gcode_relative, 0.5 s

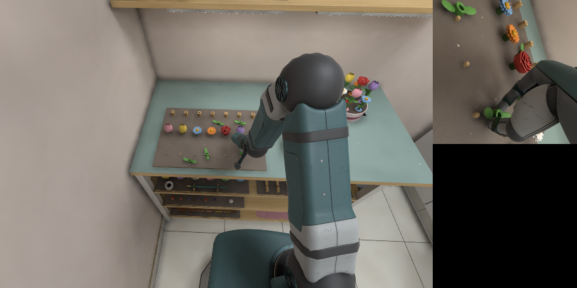R 527 142 26, 20 -24 -95, 77 64 0, 4, tips 15 32 124, 16 59 125, 6 44 73. Camera 12 183 790, 56 8 -82, 14 -99 0

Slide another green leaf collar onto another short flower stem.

G91 G1 X51.2 Y-46.9 Z38.5 A0.0 B0.0 C-6.6 S2.5
